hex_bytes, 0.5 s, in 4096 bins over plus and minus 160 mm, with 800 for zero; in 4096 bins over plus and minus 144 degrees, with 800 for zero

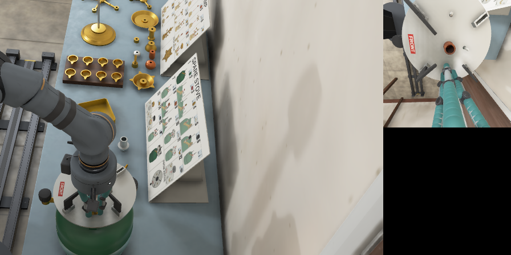R -80 1115 660, 0 100 0, 67 0 74, 16. Camera 1391, 11 76 65, 99 -15 0

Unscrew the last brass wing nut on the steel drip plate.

7FE7FF7F17FC802801CA2
